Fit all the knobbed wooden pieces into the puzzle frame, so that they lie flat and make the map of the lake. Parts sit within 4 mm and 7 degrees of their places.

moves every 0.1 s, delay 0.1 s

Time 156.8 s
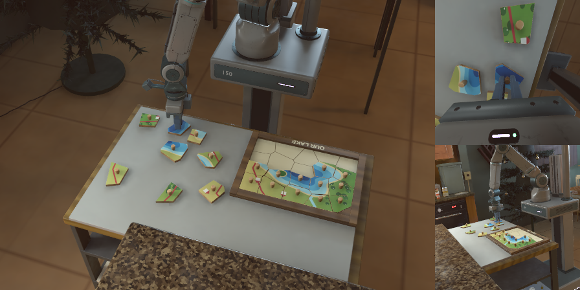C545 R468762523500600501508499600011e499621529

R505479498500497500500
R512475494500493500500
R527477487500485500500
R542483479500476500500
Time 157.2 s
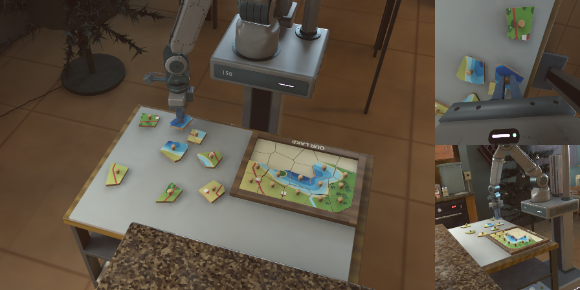C545 R474753520500600501496499600011e509615533

R552491473500470500500
R556497471500468500500
R558500471500467500500
R559500471500466500500
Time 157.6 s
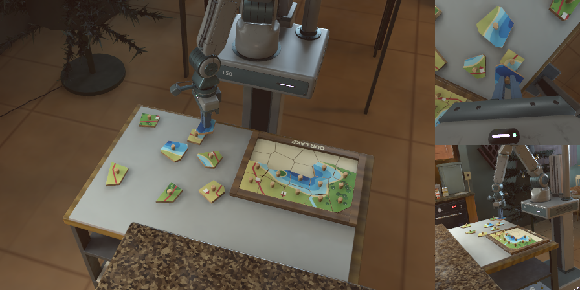C545 R497751509500600501453499588011e524612533

R559500471500466499500
R558500470500466499500
R558499470500467500500
R559499471500467500500
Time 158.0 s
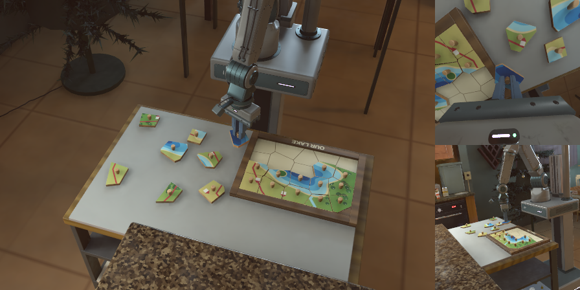C545 R522751497499600501416499555011e537613532

R559500471500466500500
R557501471500466499500
R557502471500467499500e526511492
R556505472500468500500
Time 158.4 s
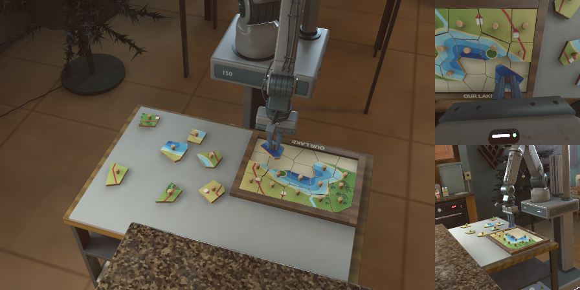C545 R550752484499600501400499502011e549616529

R548510476499473500500
R535514482499479500500
R519512490500488499500
R508509496
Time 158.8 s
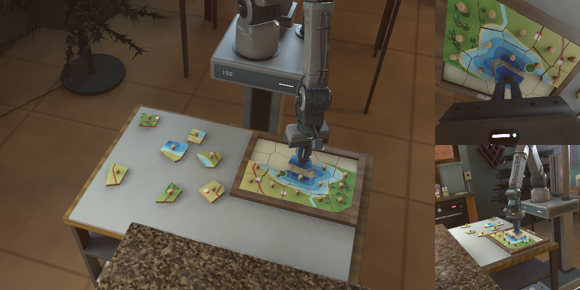C545 R563757478499600501403500477011e556623524

R501505499
hold
hold
R500500500
hold
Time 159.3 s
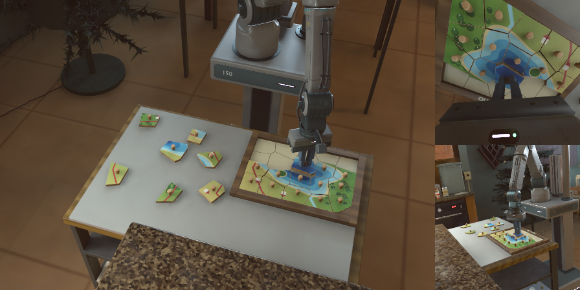C545 R563758478500600501403500477011e556624523

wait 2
R499501501
R499502501
R500504500
R500505500
R500506499
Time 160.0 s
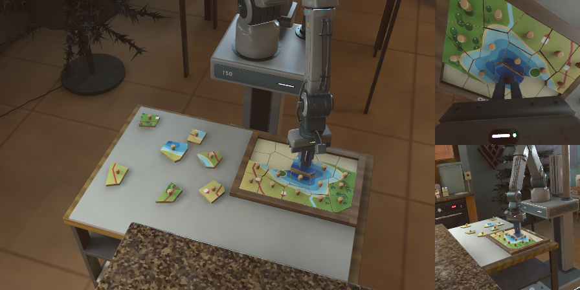C545 R563759478500600501403500477011e556625522

R500506499
R500505499
R500504499499500501500
R500503499
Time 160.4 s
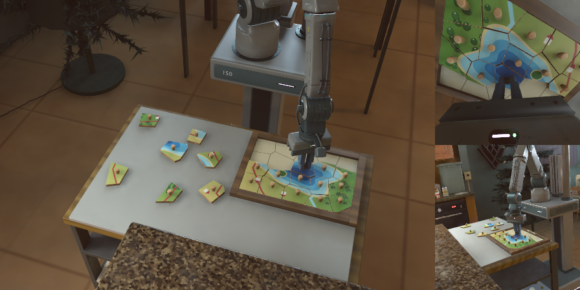C545 R563761478500600501403500477011e557626521

hold
hold
R500501499500500500519
hold
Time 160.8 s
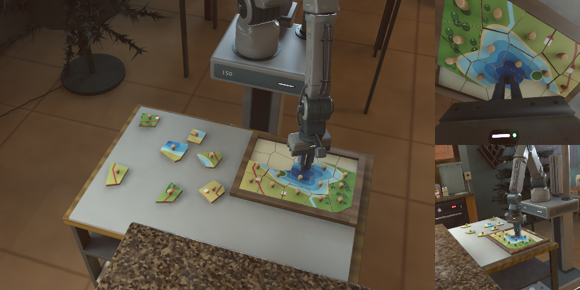C545 R563761478499600500403499477011e557626521

hold
hold
hold
hold
R500496501
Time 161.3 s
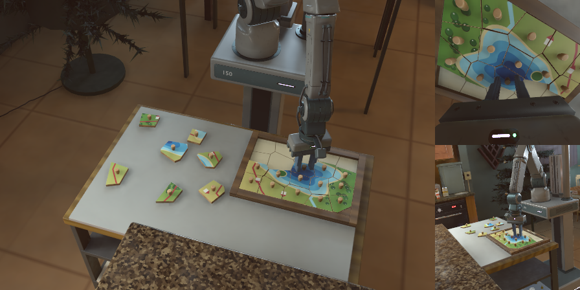C545 R563762477499600500403499477030e557626521

R499491501
R494485502500503500500
R486482503500507500500
R468484508500516500500
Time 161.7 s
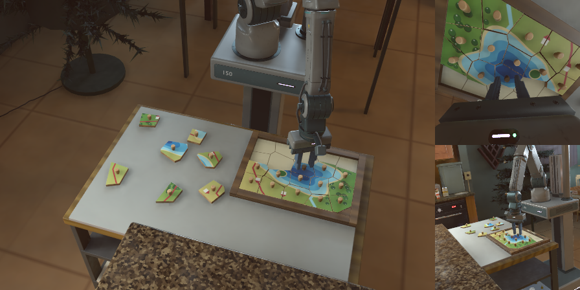C545 R561757478499600500402499480030e555622524

R450488512500525500500
R437493515500532499500
R431497516500536499500
R430500517500537500500
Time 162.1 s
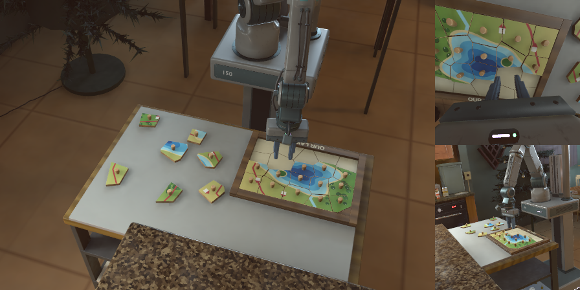C545 R540753482500600500402500518030e543618526

R430500516500536500500
R430500517500536500500
R429500517500536500500e471503496
R429501517501536500500
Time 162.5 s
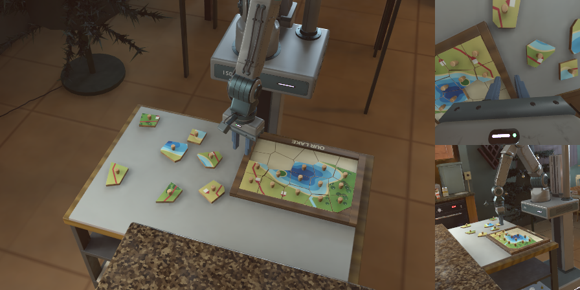C545 R510753489500600500425500566030e530617526

R430501516500536500500
R430504516500536500500
R433508517500534500500
R446513513500528501500
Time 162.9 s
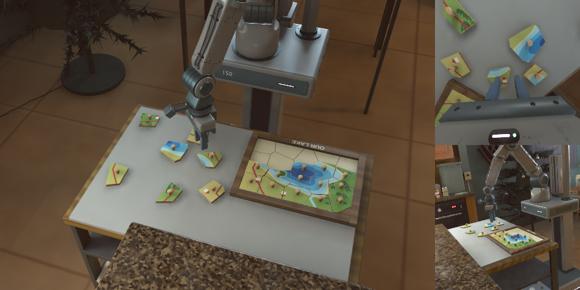C545 R480754495501600500468500595030e516622522

R461516509500520501500
R479516505500511500500
R492515502500504500500
R499512500
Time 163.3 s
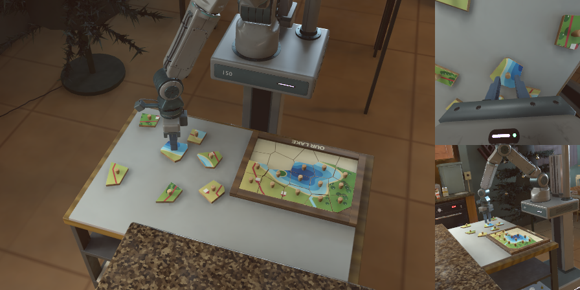C545 R466761498501600500493500600030e508628518

R500508499
R500504500
hold
hold
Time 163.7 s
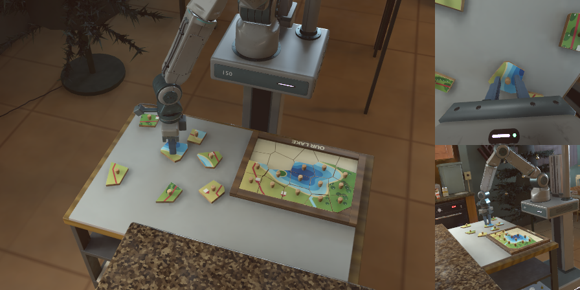C545 R466764498500600500493500600030e506629518

hold
R500500500500500500470
hold
hold
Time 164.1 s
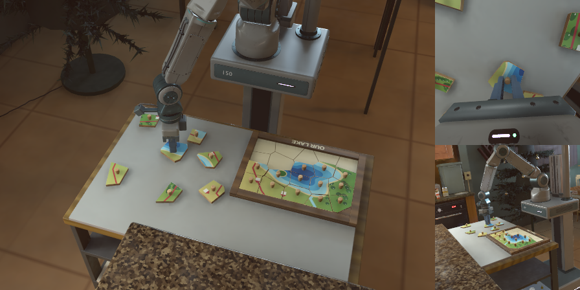C545 R466764498500600500493500600011e506629518

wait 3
R500494500
R501487500
R504478499500497500500
R507474499500491500500
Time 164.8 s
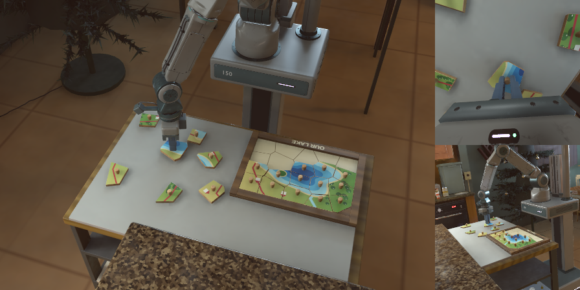C545 R467760498500600500493500600011e509626520

R516477497500481500500
R525483496500471500500
R532491494500463500500
R536496494500459500500
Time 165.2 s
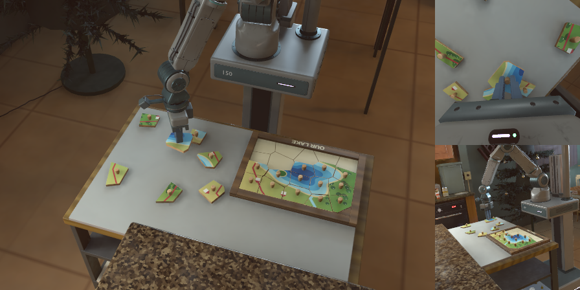C545 R474751496500600500461500592011e514619526

R536500493500458500500
R536500493500458500500
R536500493500458500500
R537500494500458500500
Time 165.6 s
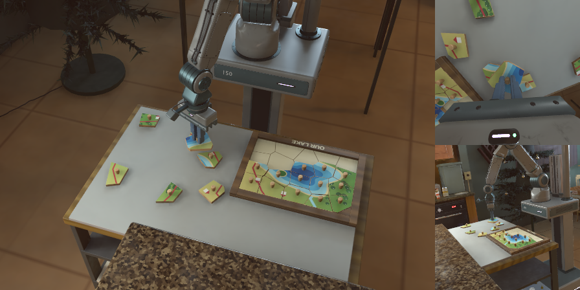C545 R489751494500600500415500553011e518616529

R536500494500458500500
R536500494500458500500
R536500494500458500500
R536500493500458500500e512499500
